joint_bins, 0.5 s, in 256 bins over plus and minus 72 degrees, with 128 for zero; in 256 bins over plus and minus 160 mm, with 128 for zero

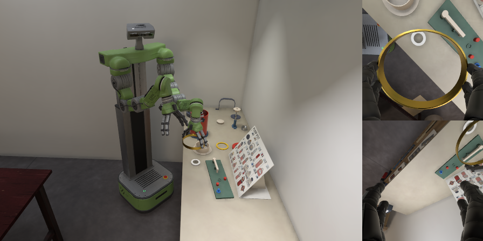R joints 3 21 79 37 118 150 25, 638 -229 417, 41 -2 -91, 0 100 -2, 126, tips 18 -74 147, 18 74 147, -18 74 147, -18 -74 147. L joints -23 43 26 46 115 154 -41, 614 -33 232, 0 0 -100, 100 2 0, 126, tips 18 80 142, 18 -81 142, -18 -81 142, -18 80 143. Torso joints 710. Base. Camera 1420 -989 1086, -61 62 -49, 71 71 2

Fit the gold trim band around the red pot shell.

128 128 128 128 128 128 128 255 128 128 128 128 128 128 128 128 128 128 128 128 128 129 127 128 128 128 129 255 128 128 128 128 129 128 128 128 128 128 128 128 128 115 122 150
